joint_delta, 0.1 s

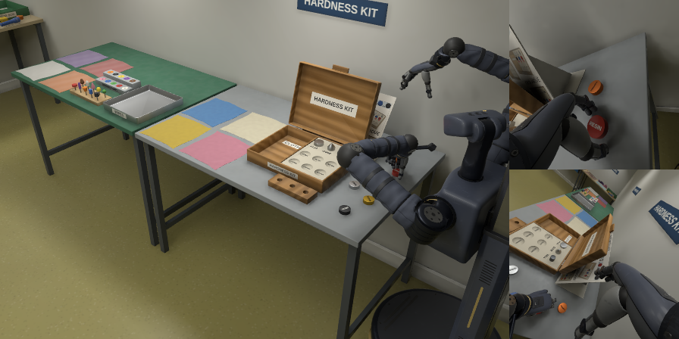R joints 5 146 37 93 -45 79 -147, 407 -229 360, 0 0 -100, 100 0 0, 96, tips 15 -12 123, 21 106 124, 4 106 125, -13 107 122, -28 104 102. L joints 110 2 -96 108 73 -63 70, 391 -171 17, 0 0 -100, -70 71 0, 65, tips 15 -7 125, 24 -87 125, 7 -87 125, -10 -40 66, -21 -39 60. Torso joints 449. Base. Camera -400 1415 1123, 61 -58 -55, -69 -72 -1

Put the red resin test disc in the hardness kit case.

L500500500500500500500491t500496500i500505500m500505500r500500500l500500500 B500500500
